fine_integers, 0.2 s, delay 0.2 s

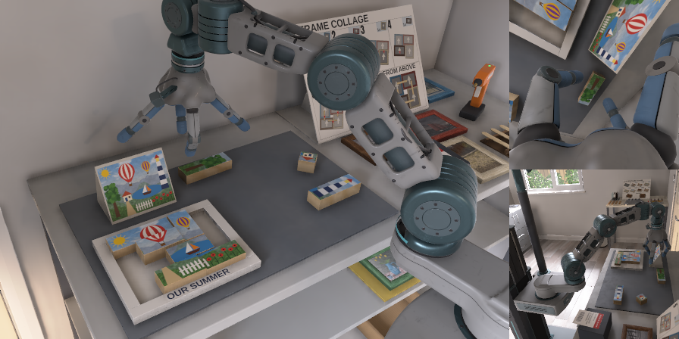R 650 276 135, 7 2 -100, 96 -27 6, 57, tips 0 -38 157, 124 0 138, 0 38 157, -124 0 138. Camera -99 644 655, 66 -48 -58, -56 -83 5
64952,27593,13463,24781,18860,1073,5679,0,-3816,15745,12385,0,13830,0,3763,15724,-12388,0,13828

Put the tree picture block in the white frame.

67887,21740,13662,25476,17803,1620,5687,0,-3784,15754,12450,0,13838,0,3759,15749,-12454,0,13834
